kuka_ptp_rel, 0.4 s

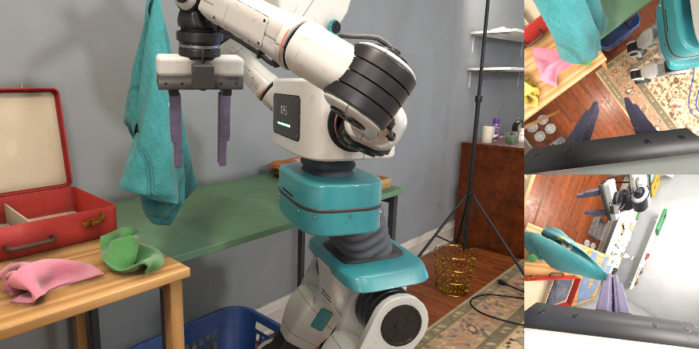R joints 133 24 -57 90 -85 91 -55, 403 6 606, 67 52 -53, 33 43 84, 2. L joints 116 62 -81 109 -60 107 -33, 369 255 292, 0 -17 -99, -100 -1 0, 61. Torso joints 312. Base. Camera 450 1006 421, -24 -95 -20, -97 24 0

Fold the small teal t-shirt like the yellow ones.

R: GRIP(0.0)
L: PTP_REL {A1 -0.06, A2 -0.05, A3 0.03, A4 -0.05, A5 -0.03, A6 -0.01, A7 0.00}
SET_base({forward 12.4, left -1.5, turn_left -14.47})
